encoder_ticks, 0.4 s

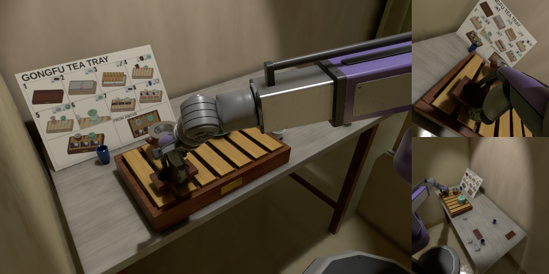R joints -52 80 102 -35 -64 71, 512 457 103, 0 0 -100, 99 -13 0, 49, tips 15 14 122, 24 78 123, 6 78 123, -8 29 64, -17 31 57. Torso joints 683. Base. Camera 55 735 575, 62 -53 -58, -66 -75 -3
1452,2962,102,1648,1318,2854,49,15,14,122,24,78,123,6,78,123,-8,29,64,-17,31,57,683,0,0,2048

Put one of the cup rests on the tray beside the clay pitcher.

1451,2956,103,1645,1320,2856,34,16,28,119,23,69,122,6,68,121,-8,29,62,-16,31,57,683,0,0,2048
